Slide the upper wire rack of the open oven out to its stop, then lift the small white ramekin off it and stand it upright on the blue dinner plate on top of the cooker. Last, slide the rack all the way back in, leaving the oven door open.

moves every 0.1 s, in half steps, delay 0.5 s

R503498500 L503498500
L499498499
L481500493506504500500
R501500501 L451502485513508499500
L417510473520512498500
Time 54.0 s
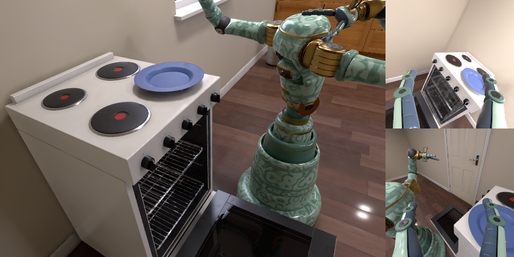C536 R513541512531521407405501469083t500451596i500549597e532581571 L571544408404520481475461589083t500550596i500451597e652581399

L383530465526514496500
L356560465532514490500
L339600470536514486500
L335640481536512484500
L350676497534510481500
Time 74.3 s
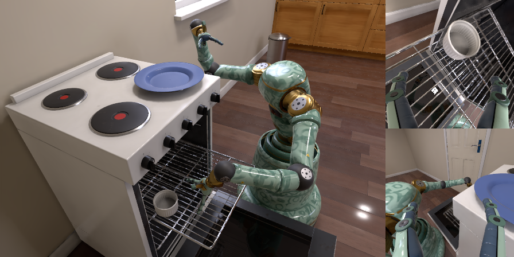C536 R513587512531522407405501469083t500450596i500549597e519636563 L487674389441581508473472592083t500559591i500442592e574655390

L481492509488508495500
L491496505493504498500
hold
hold
hold
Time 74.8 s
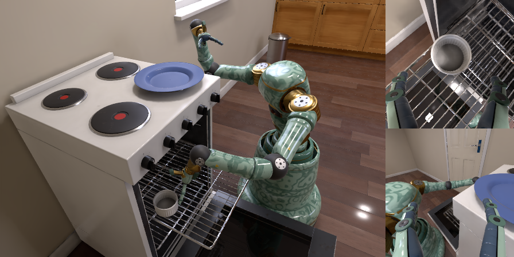C536 R513587512531521407405501469083t500450596i500549597e519636563 L475671394451587495484497599083t500559591i500442592e557649398

hold
hold
L504500502
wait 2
L500500500
L493514498
L485528498
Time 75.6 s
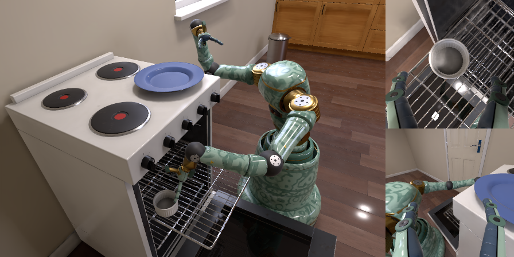C536 R513587512531521407405501469083t500450596i500549597e519636563 L474671394452587493485500599083t500559591i500442592e556649398

L478540496
L475544496
L480538496
L485530498
L487522498
L492516500
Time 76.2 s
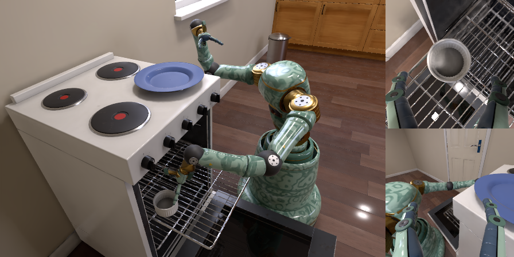C536 R513587512531521407405501469083t500450596i500549597e519636563 L471675394452587493486500599083t500559591i500442592e553650401

L497510500
hold
hold
Lt500492505i500506504
Lt500486505i500512505
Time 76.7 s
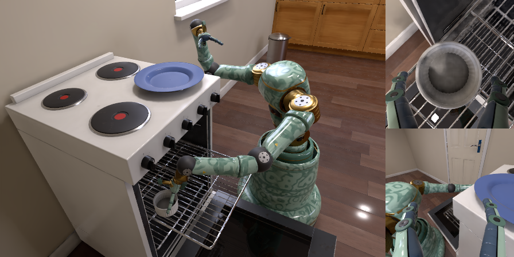C536 R513587512531521407405501469083t500450596i500549597e519636563 L465685393452587493485500599083t500559591i500442592e548651407

Lt500486504i500513504
Lt500494502i500504502
Lt500492503i500516505
Lt500480504i500536503
Lt500472503i500548499
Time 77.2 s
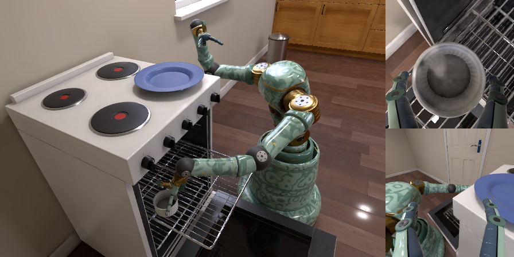C536 R513587512531521407405501469083t500450596i500549597e519636563 L465686393452587493486500599083t500552595i500447595e548651407

Lt500472502i500545498
L504498502t500465500i500549495
Lt500466500
hold
L503494500
L506478500
L510458502
L528450504500504500500
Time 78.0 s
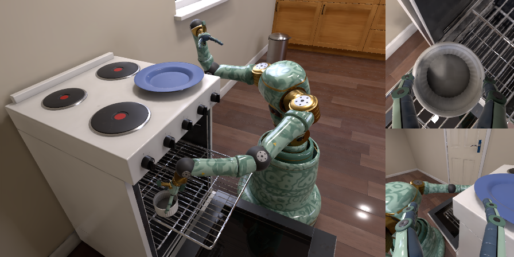C536 R513587512531521407405501469083t500450596i500549597e519636563 L465686393452587493486500599081t500545597i500453596e548651407

L551448508500510500500e541498458
L566448511500512500500e555498451
L574450511500514500500
L577450511500514500500
L577450511500514500500
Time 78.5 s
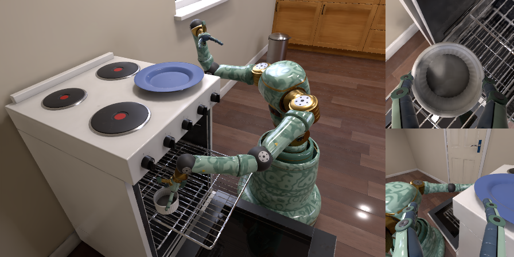C536 R513587512531521407405501469083t500450596i500549597e519636563 L468679393452587493487500599082t500545597i500452596e551650404

L573450513500514500500
L567454512500512500500
L553464509501510499500
L538474506501508499500
L521486503
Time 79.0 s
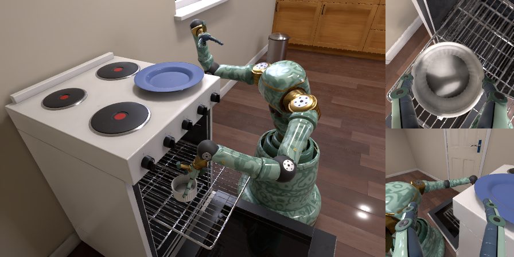C536 R513587512531521407405501469083t500450596i500549597e519636563 L487665396451587499499501600082t500545597i500452596e568649391

hold
hold
hold
hold
L501496501
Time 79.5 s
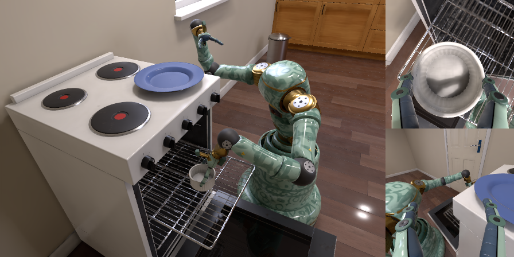C536 R513587512531522407405501469083t500450596i500549597e519636563 L500657398452588503508500600082t500545597i500452596e577646386

R503494500 L501490501
R504484502e499488493 L503482500500500503500e497490503
R504474502e502478493 L503472500e498482507
R504466502e505470493 L504466502e495474510
R504460502e505462493 L503460503e494468511
R503454500499500501500e503456492 L503452500e491464511
R503446500e502450490 L503444500e488462511
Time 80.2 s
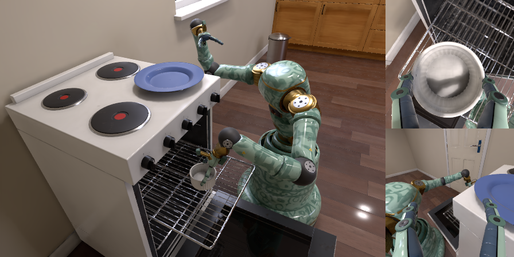C536 R513585512531521407405501469083t500450596i500549597e519634563 L500656398451587504508500600082t500545597i500452596e577645386

R501452501e503452492 L501450501e491464511
R503458503e506458495 L501456501e495464510
R501460501e506460495 L501458501e495462510
R503460500e506458495 L503458500e497462508
R503458500e506458495 L503458500e497462508
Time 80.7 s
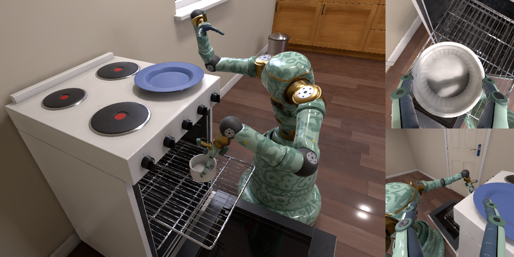C536 R514573512531521407405500468083t500450596i500549597e520623561 L500643398451587503508500600082t500545597i500452596e576636388

R503460500e506458495 L501458501e495462510
R501460501e506458495 L501458501e495460510
R501456501e504456496 L503456500e497460508
R503458500e504458496 L503458500e495462510
R503460500e504458496 L501456501e495462510
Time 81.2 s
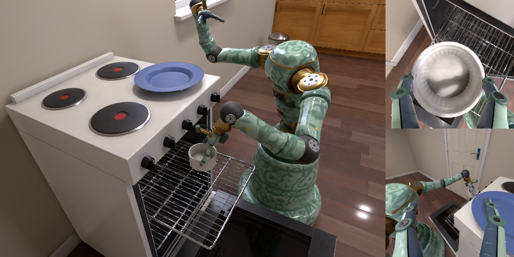C536 R514561512531521407405500469083t500450596i500549597e522611560 L500632398451587504508500600082t500545597i500452596e576625390

R501460501e504458496 L501458501e495462510
R501458501e504456496 L503458500e495462510
R503458500e504456496 L503456500e495460510
R503458500e504456496 L503456503e495458510
R501456501e504454496 L503456503e495458510
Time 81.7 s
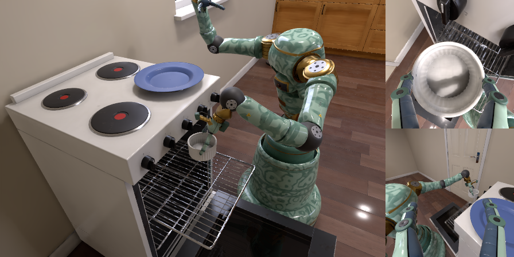C536 R514550512531521407405500468083t500450596i500549597e524599559 L500620398451587504508500600082t500545597i500452596e576614392

R501458501e504456496 L503456500e495458510
R501458501e504456496 L503454500e495458510
R501456501e504454496 L501454501e492458509
R503458500e503456495 L501458501e492460509
R503460500e503458495 L501460501e494462511
